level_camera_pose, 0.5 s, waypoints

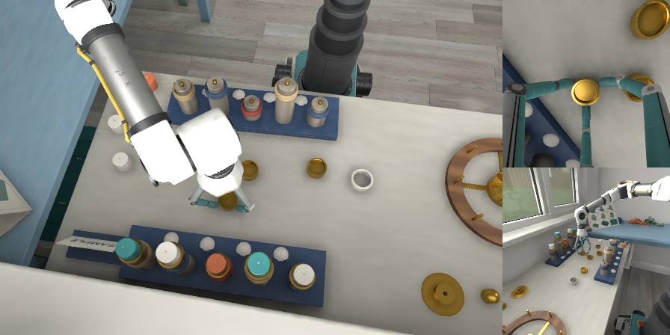R -72 760 241, 0 100 0, 92 0 39, 47, tips 0 -30 200, 26 15 200, -26 15 200. Base. Camera 779, -2 92 38, 100 3 0
R482690310500600500592500539047t500500500i500500500m500500500 B500500500

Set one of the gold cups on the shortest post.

R482691310500600500592500539026t500513497i484491495m517490495
